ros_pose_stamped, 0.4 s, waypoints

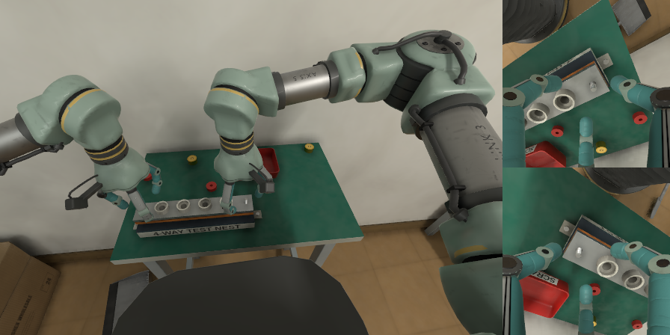R 410 -28 96, 0 0 -100, 3 100 0, 66, tips 0 -41 147, 36 20 146, -36 20 146. L 419 192 93, 0 0 -100, 4 100 0, 65, tips 0 41 147, 35 -20 147, -35 -20 146. Base. Camera 105 -10 502, 69 -10 -72, -14 -99 0
right_pose: {position: {x: 0.4100, y: -0.0283, z: 0.0957}, orientation: {x: 0.016, y: 1.000, z: -0.002, w: 0.001}}
right_gripper: {position: 0.0657}
right_thumb: {thumb_x: 0.0000, thumb_y: -0.0410, thumb_z: 0.1468}
right_index: {index_x: 0.0356, index_y: 0.0199, index_z: 0.1462}
right_middle: {middle_x: -0.0355, middle_y: 0.0201, middle_z: 0.1464}
left_pose: {position: {x: 0.4191, y: 0.1923, z: 0.0933}, orientation: {x: 0.022, y: 1.000, z: -0.001, w: 0.002}}
left_gripper: {position: 0.0652}
left_thumb: {thumb_x: 0.0000, thumb_y: 0.0407, thumb_z: 0.1466}
left_index: {index_x: 0.0351, index_y: -0.0204, index_z: 0.1465}
left_middle: {middle_x: -0.0351, middle_y: -0.0203, middle_z: 0.1464}
base: {forward: 0.0000, left: 0.0000, turn_left: 0.000}

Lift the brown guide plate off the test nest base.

right_pose: {position: {x: 0.4095, y: -0.0300, z: 0.0493}, orientation: {x: 0.020, y: 1.000, z: 0.001, w: 0.001}}
right_gripper: {position: 0.0658}
right_thumb: {thumb_x: 0.0000, thumb_y: -0.0411, thumb_z: 0.1468}
right_index: {index_x: 0.0357, index_y: 0.0200, index_z: 0.1461}
right_middle: {middle_x: -0.0356, middle_y: 0.0203, middle_z: 0.1463}
left_pose: {position: {x: 0.4179, y: 0.1922, z: 0.0493}, orientation: {x: 0.023, y: 1.000, z: -0.001, w: 0.001}}
left_gripper: {position: 0.0655}
left_thumb: {thumb_x: 0.0000, thumb_y: 0.0406, thumb_z: 0.1464}
left_index: {index_x: 0.0353, index_y: -0.0209, index_z: 0.1464}
left_middle: {middle_x: -0.0356, middle_y: -0.0202, middle_z: 0.1461}
base: {forward: 0.0001, left: 0.0000, turn_left: 0.000}
